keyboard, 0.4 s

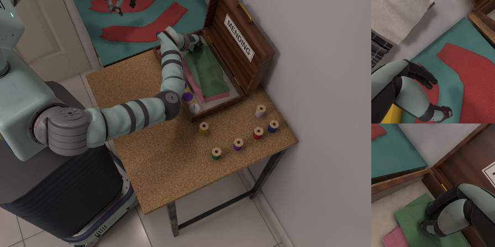R 26 1162 892, 8 99 7, 79 -11 60, 11, tips 12 27 105, 17 51 105, 3 52 105. L -233 1067 1018, 1 100 0, -70 1 -71, 44, tips 13 -11 104, 17 -68 105, 3 -68 105. Base. Camera 1189, 0 90 44, 100 0 0

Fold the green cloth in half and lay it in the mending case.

R> a15 s7
